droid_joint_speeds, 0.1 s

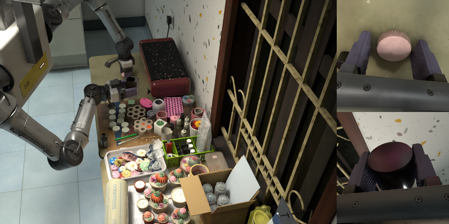R joints 34 -5 -89 95 -51 -63 80, 384 244 202, 85 53 0, -53 85 0, 52. L joints 48 89 -102 101 75 -37 54, 251 572 17, 0 0 -100, -56 83 0, 59. Torso joints 128. Base. Camera 792 -1059 1279, -14 73 -67, 98 21 3

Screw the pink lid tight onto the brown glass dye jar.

[0.00, 0.00, 0.00, 0.00, 0.00, 0.00, 0.00, 0.59, 0.00, 0.00, 0.00, 0.00, 0.00, 0.00, 0.00, 0.59, 0.000, 0.000, 0.000, 0.00]
